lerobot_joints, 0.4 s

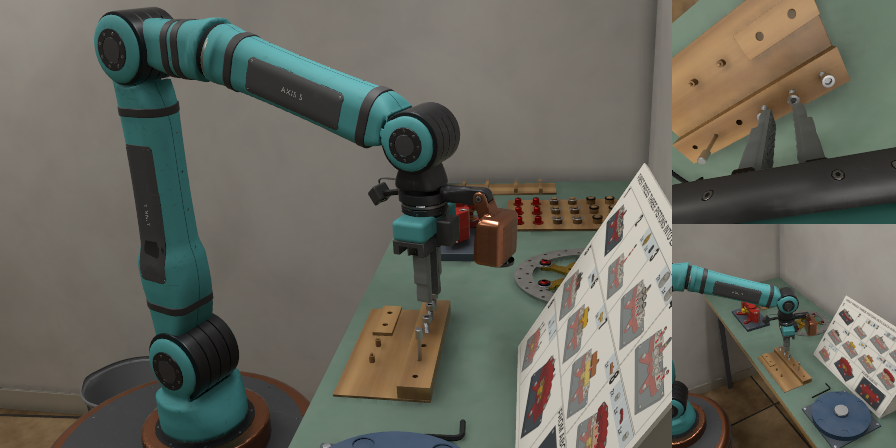R joints 28 -5 114 1 71 -2, 531 -243 76, 0 1 -100, 43 90 1, 19. Camera 550 -1178 505, -15 94 -32, 99 12 -9
{"j1.pos": 27.6, "j2.pos": -4.9, "j3.pos": 113.8, "j4.pos": 0.5, "j5.pos": 71.2, "j6.pos": -2.4, "grip.pos": 17}

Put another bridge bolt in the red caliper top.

{"j1.pos": 30.2, "j2.pos": -4.1, "j3.pos": 113.4, "j4.pos": -0.1, "j5.pos": 70.4, "j6.pos": -2.6, "grip.pos": 17}
